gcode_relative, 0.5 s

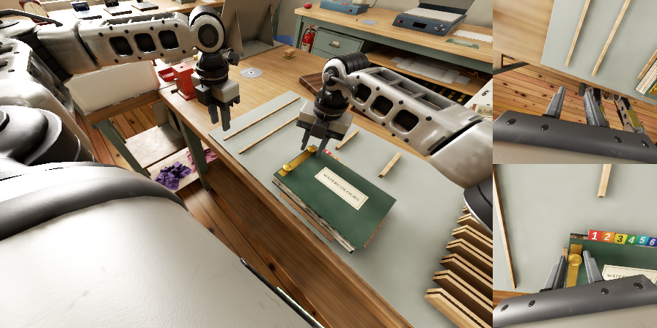R 481 112 69, 0 0 -100, 15 -99 0, 33. L 361 341 122, 0 0 -100, -7 -100 0, 35. Base. Head 38 52. Camera 99 46 432, 49 38 -79, 62 -79 0

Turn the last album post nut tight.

T1 G91 G1 X0.2 Y-0.3 Z-0.2 A-0.2 B-0.1 C56.5 S32.5
